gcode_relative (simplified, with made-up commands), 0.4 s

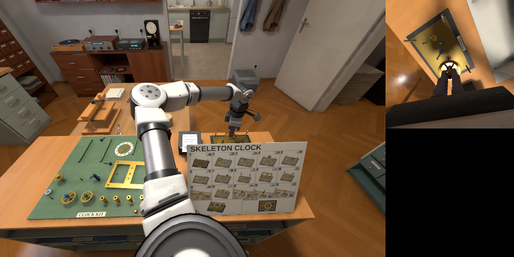R 741 -207 131, 0 1 -100, -96 28 0, 11. Base. Camera 251 -3 662, 70 -2 -71, -3 -100 0

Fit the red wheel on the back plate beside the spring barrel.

G91 G1 X1.2 Y-2.5 Z-20.6 A0.0 B0.0 C0.0 S0.5
